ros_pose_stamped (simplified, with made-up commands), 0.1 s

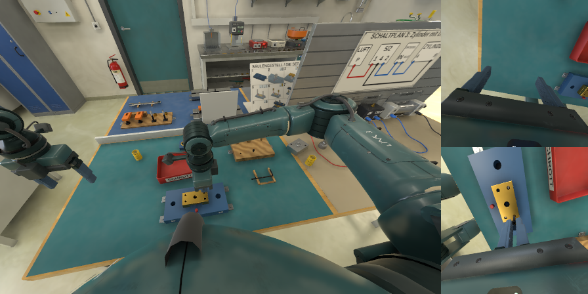R 362 -3 91, 1 1 -100, 100 1 1, 9. L 410 369 151, 0 0 -100, 0 -100 0, 95. Base. Head -10 45. Camera 109 -14 520, 70 -12 -71, -17 -99 0
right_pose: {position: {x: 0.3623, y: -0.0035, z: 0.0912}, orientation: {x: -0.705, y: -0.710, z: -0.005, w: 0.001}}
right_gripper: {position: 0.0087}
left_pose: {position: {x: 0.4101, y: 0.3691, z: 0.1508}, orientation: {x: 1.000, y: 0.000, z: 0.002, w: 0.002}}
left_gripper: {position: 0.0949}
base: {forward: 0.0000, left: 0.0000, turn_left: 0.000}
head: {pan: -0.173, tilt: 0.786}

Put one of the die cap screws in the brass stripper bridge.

right_pose: {position: {x: 0.3622, y: -0.0040, z: 0.0849}, orientation: {x: -0.705, y: -0.710, z: -0.005, w: 0.000}}
right_gripper: {position: 0.0000}
left_pose: {position: {x: 0.4103, y: 0.3690, z: 0.1509}, orientation: {x: 1.000, y: 0.000, z: 0.001, w: 0.003}}
base: {forward: 0.0000, left: 0.0001, turn_left: 0.000}
